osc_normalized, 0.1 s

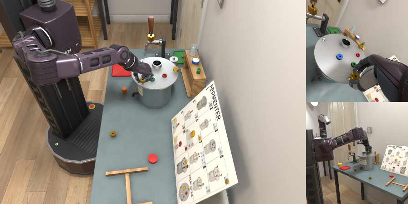R 490 18 954, -2 -1 -100, 64 77 -2, 20, tips 13 22 105, 20 55 105, 5 55 105, -8 36 47, -18 35 42. Base. Camera 906 -641 1722, -31 57 -76, 87 49 1

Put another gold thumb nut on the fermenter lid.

[0.000, 0.001, -0.011, 0.000, 0.000, 0.000, 0.89, 0.000, 0.000, 0.000, 0.000, 0.000, 0.000, 0.000, 0.000, 0.000, 0.000, 0.000, 0.000, 0.000, 0.000, 0.000, 0.000, 0.000, 0.000]
